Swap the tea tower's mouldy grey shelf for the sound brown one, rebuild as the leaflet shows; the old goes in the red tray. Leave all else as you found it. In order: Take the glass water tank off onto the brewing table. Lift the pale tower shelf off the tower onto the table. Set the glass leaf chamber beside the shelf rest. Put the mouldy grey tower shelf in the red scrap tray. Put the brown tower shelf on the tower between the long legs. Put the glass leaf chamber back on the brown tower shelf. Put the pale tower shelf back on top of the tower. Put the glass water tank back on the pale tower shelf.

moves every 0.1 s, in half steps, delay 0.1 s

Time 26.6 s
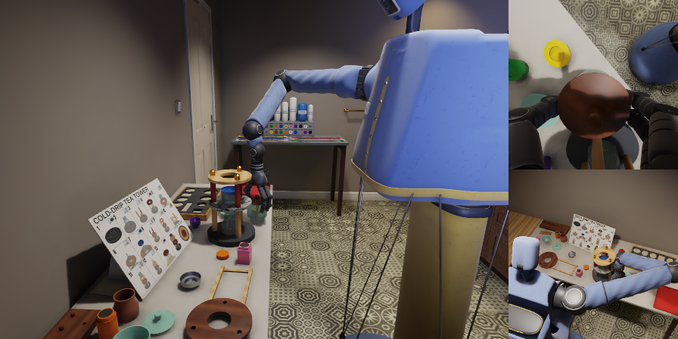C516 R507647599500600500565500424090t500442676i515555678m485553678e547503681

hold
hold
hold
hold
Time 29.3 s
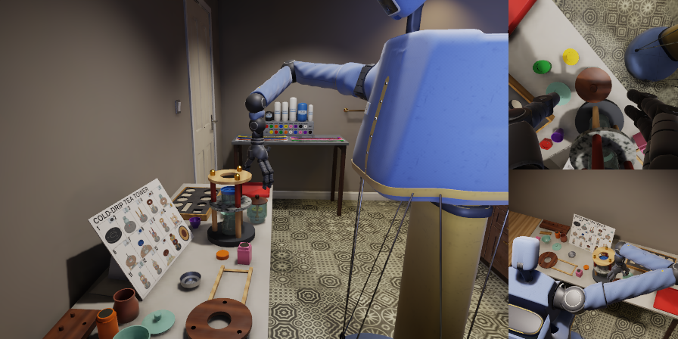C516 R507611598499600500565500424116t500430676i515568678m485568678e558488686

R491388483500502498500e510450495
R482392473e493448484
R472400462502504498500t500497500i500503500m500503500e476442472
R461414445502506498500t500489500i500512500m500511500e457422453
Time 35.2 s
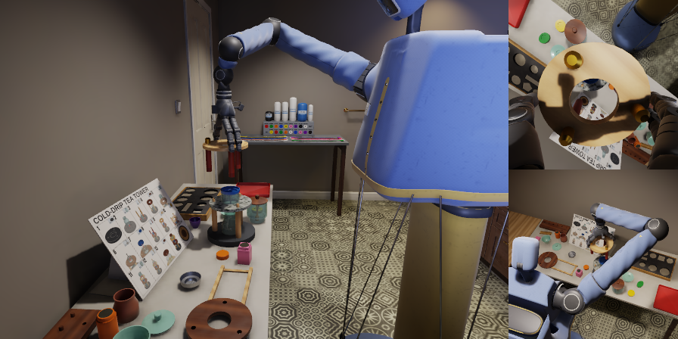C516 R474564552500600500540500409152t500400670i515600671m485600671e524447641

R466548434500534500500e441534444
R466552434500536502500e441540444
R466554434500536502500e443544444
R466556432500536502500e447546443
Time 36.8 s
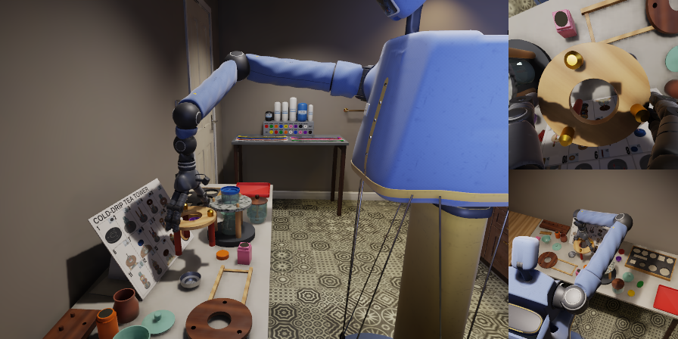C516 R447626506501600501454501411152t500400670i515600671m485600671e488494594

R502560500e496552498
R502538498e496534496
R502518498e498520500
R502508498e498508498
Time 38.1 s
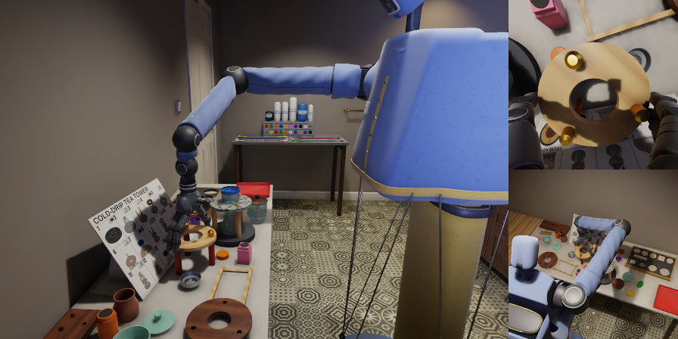C516 R447640506500600500454500411152t500398669i515602670m485601670e487502593

Rt500497497i500503497m500503497
Ri500503498
Rt500496498i500504498m500504498
Rt500495498i500504498m500504498
Ri500504498m500504498
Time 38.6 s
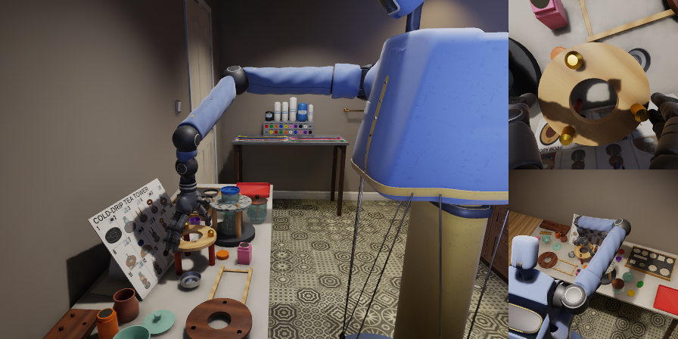C516 R447639506500600500454500411152t500391665i515607667m485607667e487502593

Rt500497499m500503499
Rt500499499m500502499
Rt500499499
R502496498
R502484498
R502464498
R502436498
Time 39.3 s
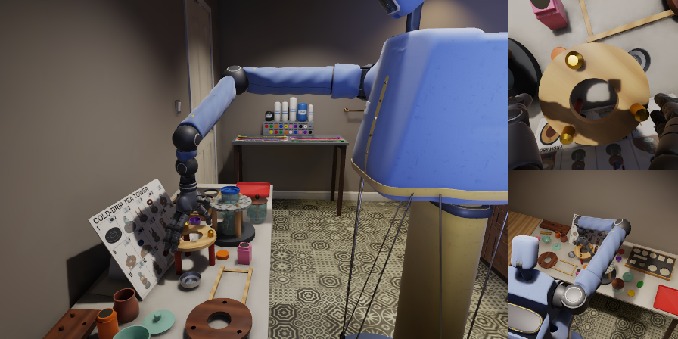C516 R447637506500600500454500411152t500389664i515609666m485609665e487500594

R502412498e505448510
R504394500500498500500e509434515
R508390506500496500500e513434521
R513396517500490500500e516438527
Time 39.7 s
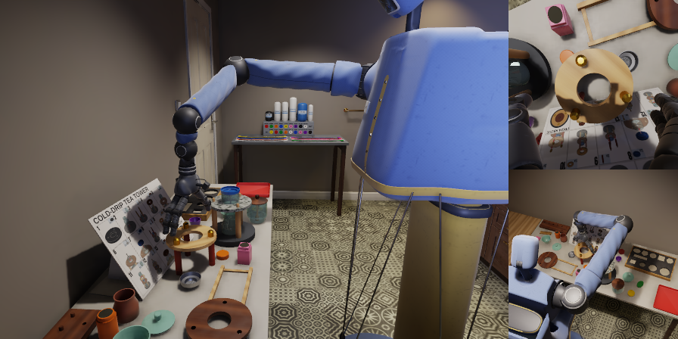C516 R447619506499600500455500411152t500389664i515609666m485609665e490487598

R520404529500482498500t500504503i500497503m500497503e522438539
R529428546500474498500t500512508i500489508m500489508e525450550
R535452556500468498500t500512509i500488509m500488509e527462556
R538478562502464498500t500511507i500487508m500487508
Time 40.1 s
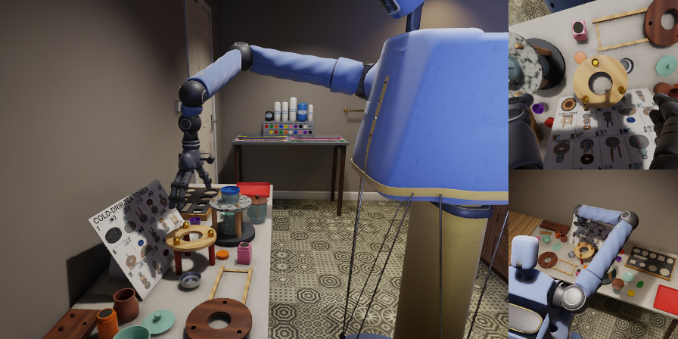C516 R452601514499600499469499405152t500396669i515603670m485604670e495474609

R540494565502464498500t500510506i500488506m500488506
R540502565500464500500t500510504i500487504m500488504
R540504565500464500500t500508503i500490503m500490503
R542506565502462498500t500506501i500488501m500489501e529494556
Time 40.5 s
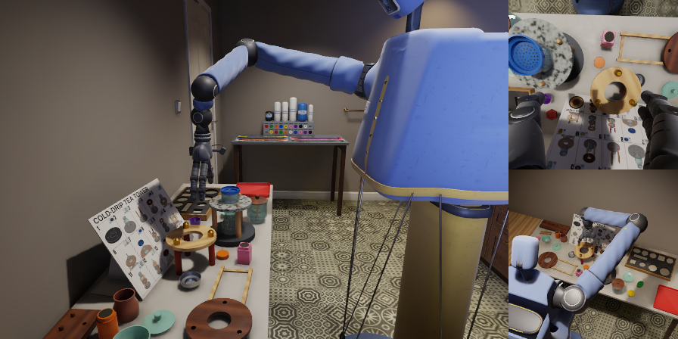C516 R460600529499600499496499400152t500409676i515588678m485589677e502472623

R540504565502462498500t500504500i500488500m500487500e531490554
R538502563500464500500t500505500i500489500m500488500e534494558
R540504565500464500500t500510500i500489500m500488500e536498558
R542504565500464498500t500510500i500489500m500488500
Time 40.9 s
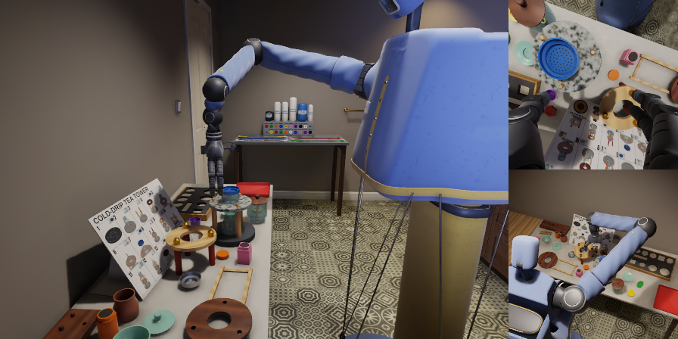C516 R468601543499600499524500403136t500416677i515574678m485574678e509470636

R540504563502464498500t500510500i500489500m500488500
R536504558502466500500t500508500i500491500m500495500
R531504550502472500500t500509500i500496500m500495500
R524500536500480500500t500509500i500497500e526500532
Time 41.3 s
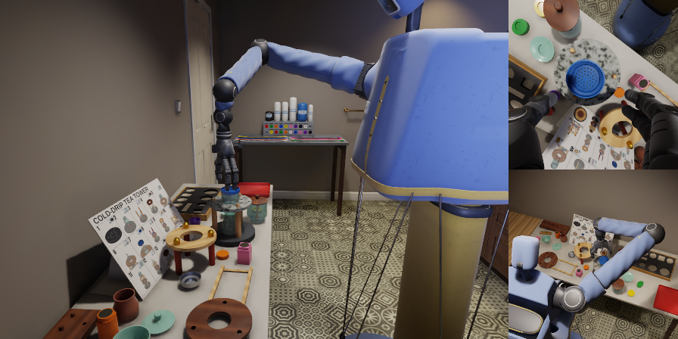C516 R476603557500600500548500412112t500428677i515562678m485563678e517470647

R515498519500488500500t500509500
R508498506t500503500i500494500m500495500
R504498500i500499500m500499500
Rt500501500
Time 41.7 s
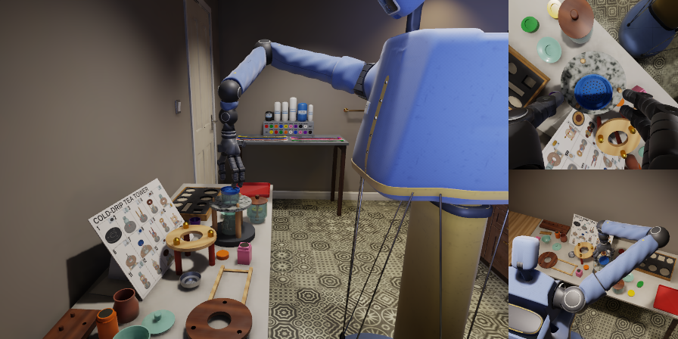C516 R479603561500600499555500416100t500436677i515558678m485558678e520469650

Rt500510500i500494500m500494500
Rt500503500i500501500m500501500
R502498498
R502498498500498500500
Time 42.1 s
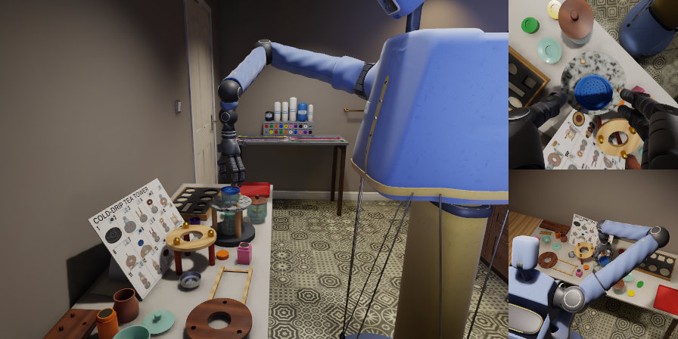C516 R479603561500600500555500416095t500440677i515558678m485558678e520469650

hold
hold
R500506498
R500518498
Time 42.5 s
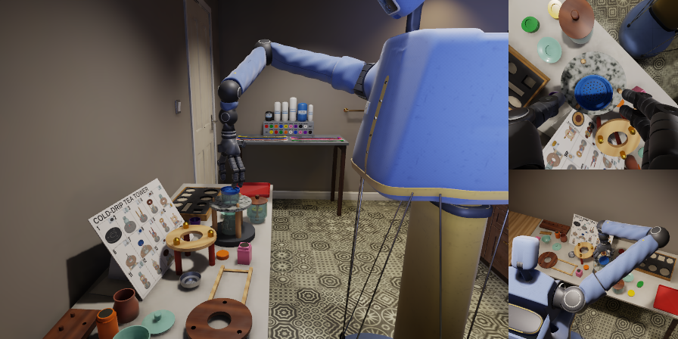C516 R478604561500600500556500417097t500439677i515559678m485559678e519470650

R502536498
R502548498
R502550498e486532493
R502540498t500503500i500496500m500496500
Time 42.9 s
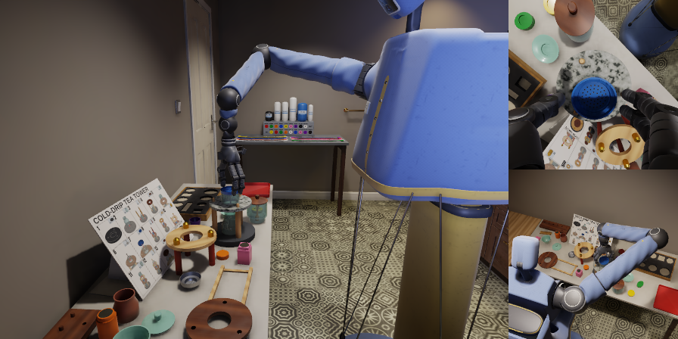C516 R478614561500600500556500417098t500439677i515559678m485559678e517476649

R504530498t500504500m500495500
R502520498i500495500m500495500
R502508498t500503500i500496500m500496500
hold
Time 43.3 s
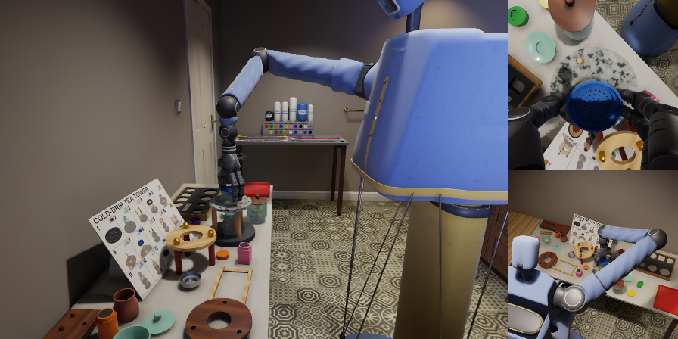C516 R478619561500600500556500417089t500443677i515554678m485554678e516479648

R502498498
Rt500506500i500495500m500495500
Rt500510500i500488500m500488500
Rt500511500i500488500m500488500
Rt500511500i500490500m500495500
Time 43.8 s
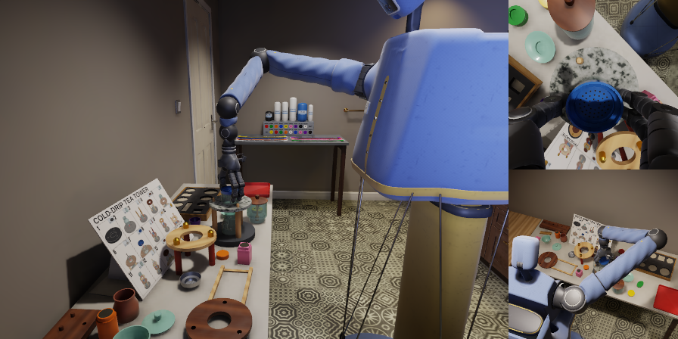C516 R478619561500600500556500417074t500451677i515547678m485546678e516479648

Rt500502499i500499499
Rt500509498i500494499m500495499
Rt500516497i500488498m500488498
Rt500516497i500487498
Rt500519497i500483498m500485498
Rm500485498
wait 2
R502488498
R502478498
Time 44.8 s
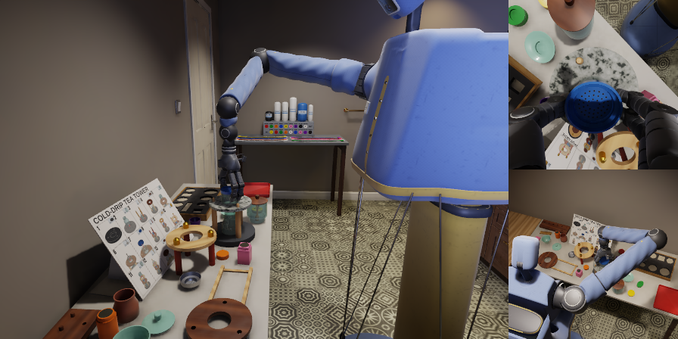C516 R478619561500600499556500417068t500453677i515545678m485544678e516479649

R502472498
R502470498502500500500
R500468498
R500464496
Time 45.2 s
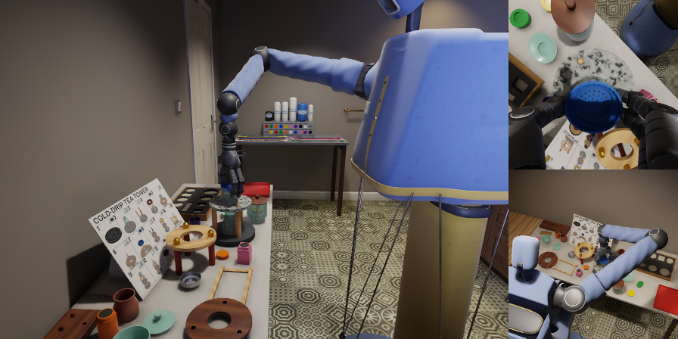C516 R478614561500600500556500417068t500454677i515545678m485544678e517476649

R502450496e510470501
R505436490e512462501
R504438468e501466488
R505454444500502500500e482478467
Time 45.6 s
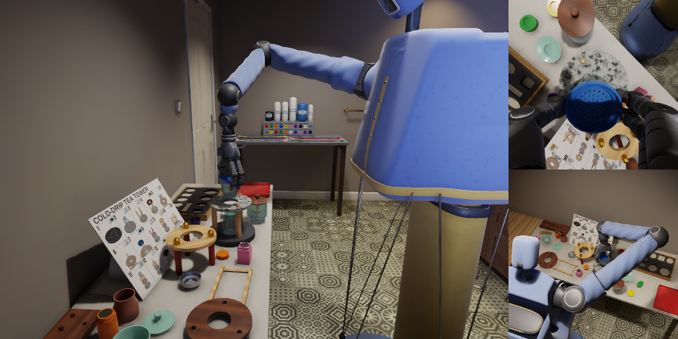C516 R479603560500600500556500417068t500453677i515545678m485544678e518468648

R507476418e462490441
R511494396e449498425
R511502388e445502414
R511500386500502500500e447506413
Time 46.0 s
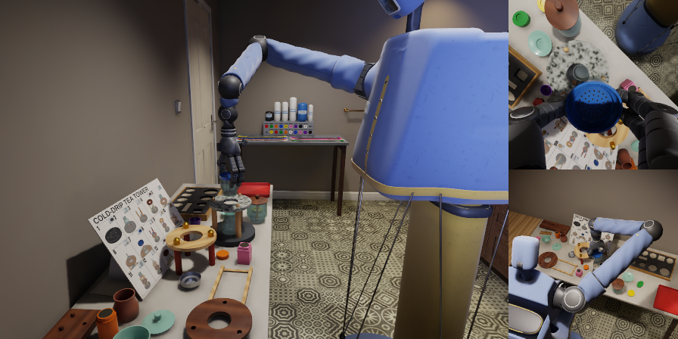C516 R480600542500600500555500416068t500453677i515545678m485544678e508466632

R511498386e450510409
R513502389e454510409
R513508389e458514407
R511514388498502500500e460524403
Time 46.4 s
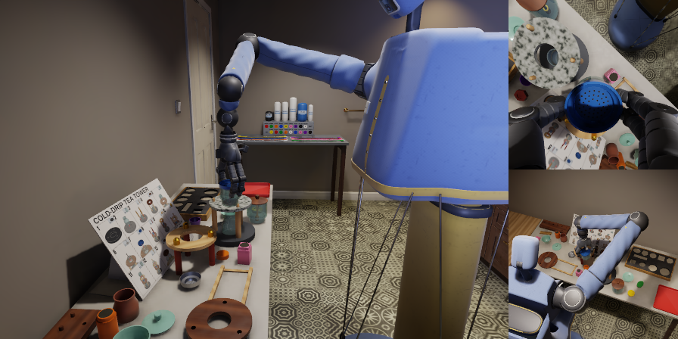C516 R482601518500600501554501416068t500453677i515545678m485544678e498467610

R509526392e462532403
R510540398e466536406
R510556406
R509568416500502500500
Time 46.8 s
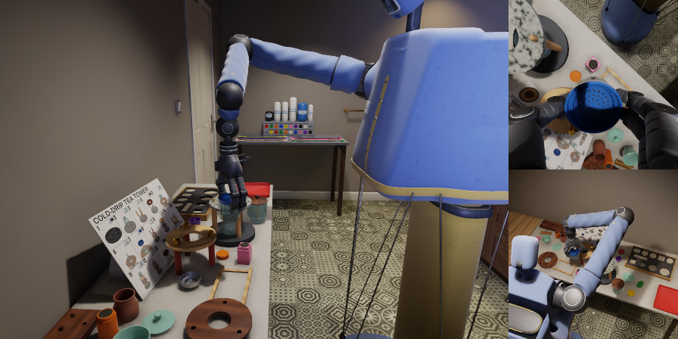C516 R484608495500600501553500415068t500453677i515545678m485544678e490475589

R508582430
R505592444e480576441
R504600462498500502500e485578457
R504602474e490578467
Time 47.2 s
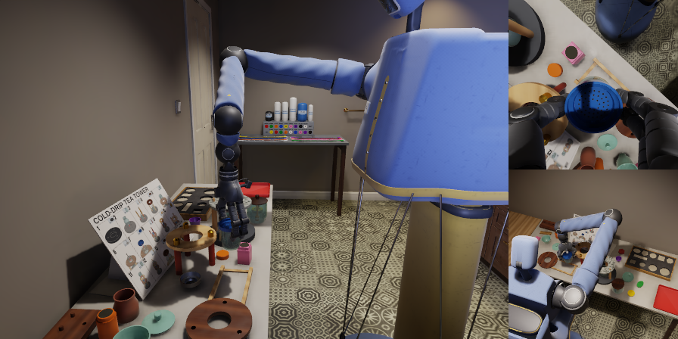C516 R485627481501600501552500415068t500453677i515545678m485544678e485490574

R505600486e494578476
R502588494e495568488
R500560500
R502540500
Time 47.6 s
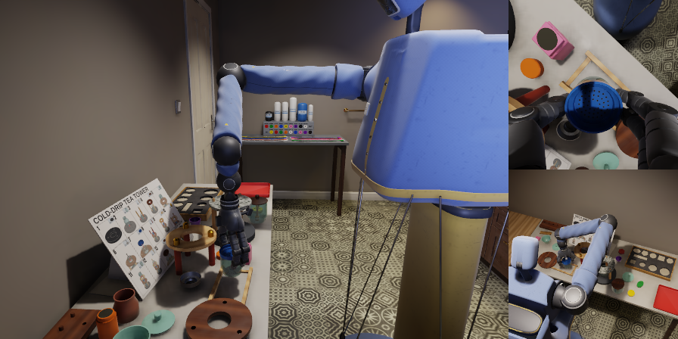C516 R485647478501600500552500415068t500453677i515545678m485544678e484504569

R502524500
R502512500
hold
R502498498
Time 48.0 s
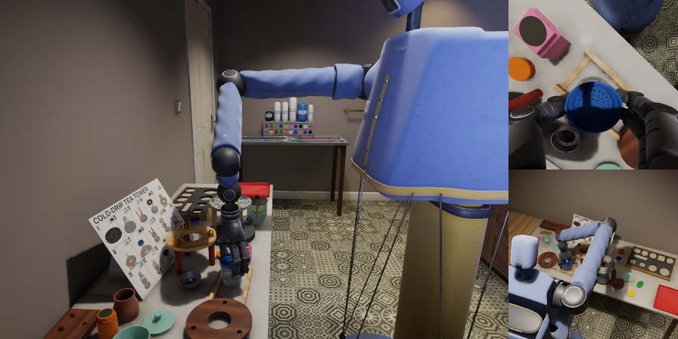C516 R485653478500600500552500415068t500453677i515545678m485544678e484507569

hold
R502498498
Rt500514498i500488498m500489499
Rt500505500i500496500m500496500
Rt500499500i500501500m500501500
Rt500498500i500502500m500502500
Rt500497500i500503500m500503500
Rt500496500i500504500m500504500
Rt500488500i500512500m500513500
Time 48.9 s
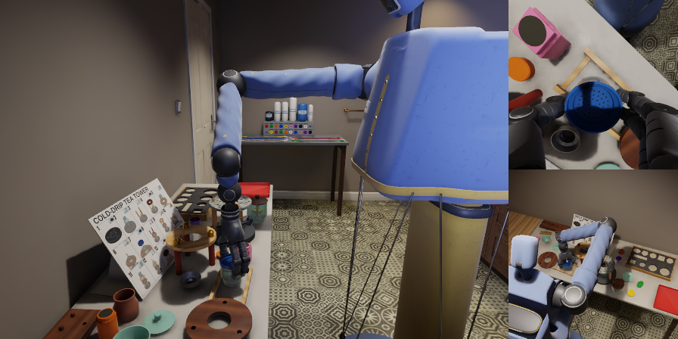C516 R485653478500600500552500415074t500450677i515548678m485546678e484507569

Rt500490500
hold
hold
Ri500501500
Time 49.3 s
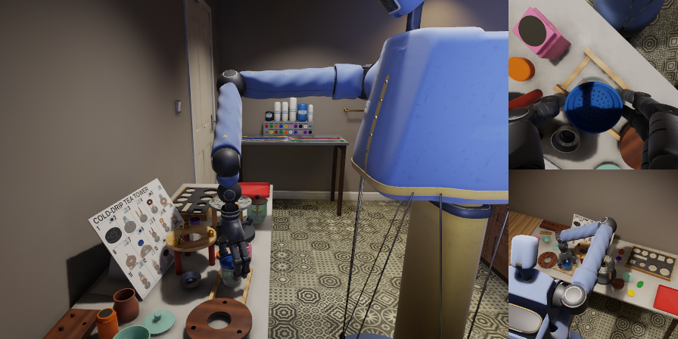C516 R485653478500600500552500415096t500440677i515559678m485558678e484507569

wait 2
R502484498
R502466498
R502438498
R502414500
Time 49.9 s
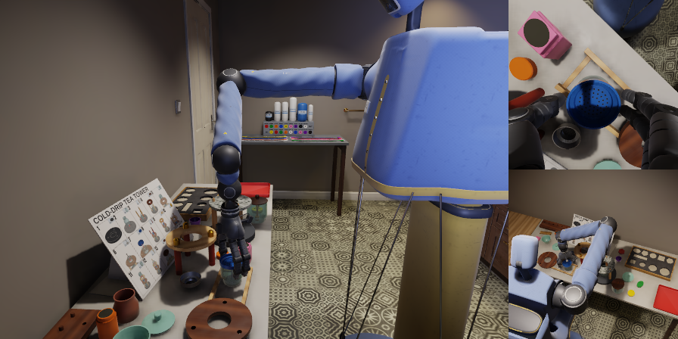C516 R485648478500600500552500415096t500440677i515559678m485558678e484503571

R500396502
R502392506e509428523
R501392518e514420531
R500396530
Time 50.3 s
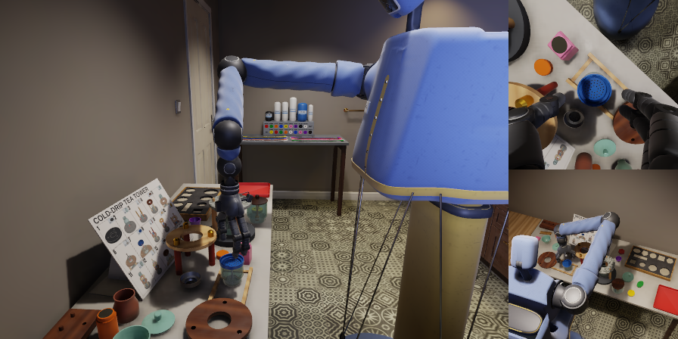C516 R485627480500600500552500415097t500440677i515559678m485558678e486487577

R497404548
R496418564t500496500i500504500m500505500
R495438584t500487500i500513500m500513500e525456584
R494458596502498500500t500482500i500520500m500521500e528464594
